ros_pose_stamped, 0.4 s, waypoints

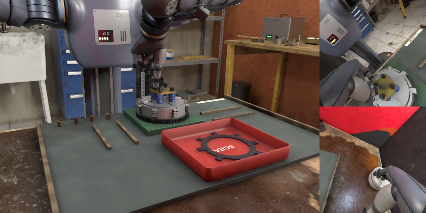R 462 -345 297, 0 0 -100, 92 -39 0, 96, tips 15 -12 123, 21 106 124, 4 106 125, -13 107 122, -28 104 102. L 432 26 108, 0 0 -100, 99 -17 0, 2, tips 16 -34 124, 16 -58 125, 7 -45 63, -10 -43 56, -22 -42 50. Camera 1060 -232 268, -87 38 -31, 40 92 2
right_pose: {position: {x: 0.4615, y: -0.3452, z: 0.2970}, orientation: {x: 0.832, y: 0.554, z: 0.000, w: 0.000}}
right_gripper: {position: 0.0960}
right_thumb: {thumb_x: 0.0150, thumb_y: -0.0120, thumb_z: 0.1231}
right_index: {index_x: 0.0211, index_y: 0.1056, index_z: 0.1242}
right_middle: {middle_x: 0.0040, middle_y: 0.1063, middle_z: 0.1253}
right_ring: {ring_x: -0.0125, ring_y: 0.1067, ring_z: 0.1216}
right_little: {little_x: -0.0281, little_y: 0.1044, little_z: 0.1022}
left_pose: {position: {x: 0.4325, y: 0.0261, z: 0.1085}, orientation: {x: 0.764, y: 0.645, z: 0.001, w: 0.002}}
left_gripper: {position: 0.0022}
left_thumb: {thumb_x: 0.0158, thumb_y: -0.0343, thumb_z: 0.1237}
left_index: {index_x: 0.0161, index_y: -0.0582, index_z: 0.1250}
left_middle: {middle_x: 0.0068, middle_y: -0.0449, middle_z: 0.0631}
left_ring: {ring_x: -0.0102, ring_y: -0.0428, ring_z: 0.0556}
left_little: {little_x: -0.0217, little_y: -0.0416, little_z: 0.0504}

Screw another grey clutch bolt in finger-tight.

right_pose: {position: {x: 0.4609, y: -0.3456, z: 0.2969}, orientation: {x: 0.832, y: 0.554, z: 0.001, w: 0.000}}
left_pose: {position: {x: 0.4321, y: 0.0256, z: 0.1113}, orientation: {x: 0.411, y: 0.912, z: 0.003, w: 0.001}}
left_gripper: {position: 0.0020}
left_thumb: {thumb_x: 0.0162, thumb_y: -0.0350, thumb_z: 0.1237}
left_index: {index_x: 0.0164, index_y: -0.0584, index_z: 0.1248}
left_ring: {ring_x: -0.0103, ring_y: -0.0431, ring_z: 0.0552}
left_little: {little_x: -0.0210, little_y: -0.0408, little_z: 0.0510}
